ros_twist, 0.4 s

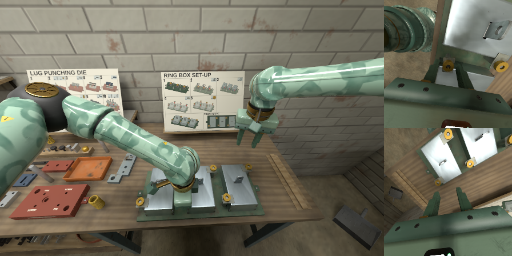R 443 -211 230, 0 0 -100, 31 95 0, 40. L 322 14 86, 0 1 -100, 100 1 0, 41. Base. Camera 138 -4 570, 76 -4 -65, -5 -100 0

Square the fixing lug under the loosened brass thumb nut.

right_twist: {linear: {x: 0.000, y: 0.000, z: 0.000}, angular: {x: 0.00, y: 0.00, z: 0.00}}
right_gripper: {position: 0.040}
left_twist: {linear: {x: 0.002, y: 0.002, z: -0.014}, angular: {x: 0.00, y: -0.02, z: 0.00}}
left_gripper: {position: 0.041}
cmd_vel: {linear: {x: 0.000, y: 0.000}, angular: {z: 0.000}}
